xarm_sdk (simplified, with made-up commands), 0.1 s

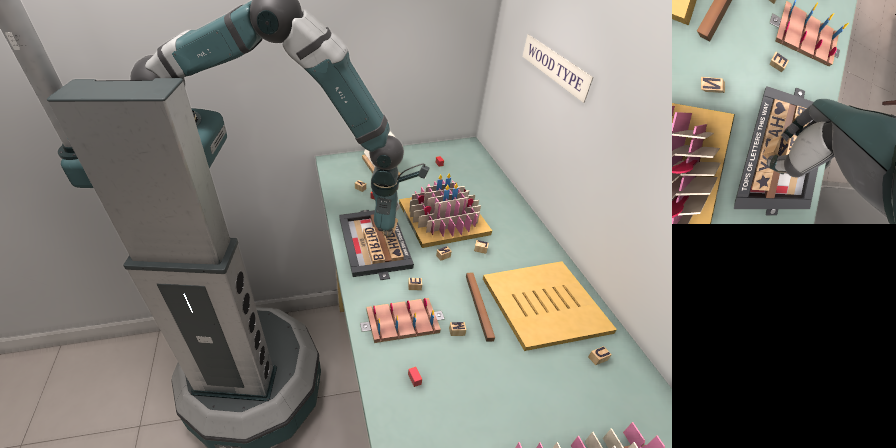R 20 -538 78, 59 -12 -80, -78 19 -60, 15, tips 15 26 124, 15 67 125, 7 45 63. Base. Camera -833 -525 824, 74 12 -66, 11 -99 -5
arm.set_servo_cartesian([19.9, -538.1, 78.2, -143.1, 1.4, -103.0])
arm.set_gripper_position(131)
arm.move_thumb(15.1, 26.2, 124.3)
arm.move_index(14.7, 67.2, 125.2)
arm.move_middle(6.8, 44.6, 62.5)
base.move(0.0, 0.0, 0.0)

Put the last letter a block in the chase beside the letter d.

arm.set_servo_cartesian([31.0, -523.7, 77.7, -145.8, 7.1, -117.2])
arm.set_gripper_position(1)
arm.move_thumb(16.4, 44.2, 119.5)
arm.move_index(17.2, 49.5, 120.2)
arm.move_middle(6.8, 44.7, 62.5)
base.move(-0.1, 0.0, 0.0)
